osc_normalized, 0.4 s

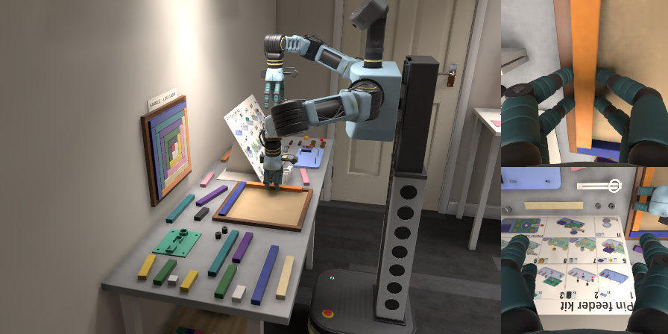R 409 -43 305, 0 0 -100, 0 100 0, 112, tips 19 -66 131, 19 66 131, -19 66 131, -19 -66 131. L 372 138 31, -1 -14 -99, 2 99 -14, 20, tips 19 18 131, 19 -18 131, -19 -18 131, -19 18 131. Base. Camera 93 1489 675, 24 -89 -38, -97 -26 -1

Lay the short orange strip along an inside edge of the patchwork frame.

[0.000, 0.000, 0.000, 0.000, 0.000, 0.000, -1.00, 0.000, 0.000, 0.000, 0.000, 0.000, 0.000, 0.000, 0.000, 0.000, 0.000, 0.000, 0.000, 0.006, -0.002, -0.010, 0.000, 0.000, 0.000, 0.91, 0.000, 0.000, 0.000, 0.000, 0.000, 0.000, 0.000, 0.000, 0.000, 0.000, 0.000, 0.000, 0.000, 0.000, 0.000]
